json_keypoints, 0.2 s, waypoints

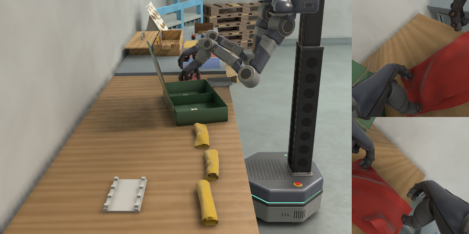R 565 -101 893, 23 6 -97, 93 27 24, 45, tips 15 17 125, 24 77 125, 6 77 125, -10 40 66, -22 39 60. L 540 93 857, -1 0 -100, -100 -7 1, 67, tips 15 -4 125, 24 -87 125, 6 -86 125, -10 -40 66, -21 -39 59. Base. Camera 478 2236 1542, 6 -92 -38, -100 -5 -4
{"right": {"points": [537.7, -109.0, 1009.1, 534.6, -109.9, 884.8, 595.6, -92.5, 900.3], "thumb": [14.9, 16.6, 124.5], "index": [24.0, 77.1, 125.2], "middle": [6.3, 76.7, 125.5], "ring": [-9.7, 40.2, 65.9], "little": [-21.6, 39.2, 59.5]}, "left": {"points": [541.5, 93.0, 977.3, 496.5, 90.3, 857.8, 583.7, 96.2, 856.8], "thumb": [15.0, -4.3, 124.5], "index": [23.8, -87.1, 125.2], "middle": [6.4, -86.3, 125.1], "ring": [-9.8, -40.0, 66.2], "little": [-21.4, -39.2, 59.4]}, "base": [0.0, 0.0, 0.000]}

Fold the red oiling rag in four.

{"right": {"points": [537.7, -108.9, 1009.2, 534.8, -109.8, 884.9, 595.6, -92.5, 900.4], "thumb": [15.1, 16.7, 124.5], "index": [24.0, 77.2, 125.2], "middle": [6.4, 76.5, 125.7], "little": [-21.5, 39.4, 59.6]}, "left": {"points": [541.7, 94.9, 993.4, 509.5, 92.9, 873.8, 570.7, 97.0, 873.0], "thumb": [15.9, -24.3, 123.5], "index": [22.8, -77.1, 125.2], "middle": [6.4, -76.3, 124.1], "ring": [-9.9, -40.0, 63.4], "little": [-20.4, -39.2, 56.4]}, "base": [0.1, 0.0, 0.000]}
